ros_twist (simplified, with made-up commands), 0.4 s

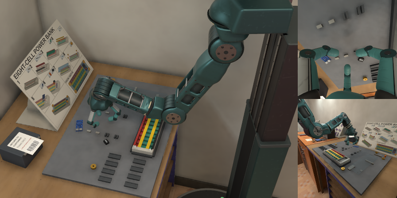R 501 -124 65, -1 0 -100, -42 91 0, 47, tips 0 -32 137, 28 16 136, -28 16 136. Base. Camera 345 1035 1267, -2 -73 -68, -100 3 0

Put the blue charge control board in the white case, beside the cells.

twist: {linear: {x: 0.206, y: -0.042, z: 0.003}, angular: {x: 0.02, y: 0.00, z: 0.27}}
gripper: {position: 0.047}
thumb: {thumb_x: 0.000, thumb_y: 0.000, thumb_z: 0.000}
index: {index_x: 0.000, index_y: 0.000, index_z: 0.000}
middle: {middle_x: 0.000, middle_y: 0.000, middle_z: 0.000}
cmd_vel: {linear: {x: 0.000, y: 0.000}, angular: {z: 0.000}}
